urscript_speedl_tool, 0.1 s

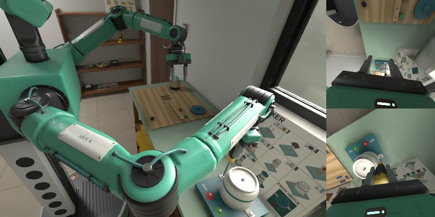R 265 448 397, -4 100 0, -11 0 99, 33. L 89 336 740, 8 93 -36, 98 -1 21, 50. Base. Camera 647, 1 57 82, 100 -3 0

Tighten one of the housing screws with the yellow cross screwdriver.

speedl(in_tool([0.002, 0.000, 0.008, -0.01, 0.00, 0.35]), a=5) # right
rq_move(255) # right
speedl(in_tool([0.000, 0.000, 0.000, 0.00, 0.00, 0.00]), a=5) # left
rq_move(138) # left
set_base([0.000, 0.000, 0.00])
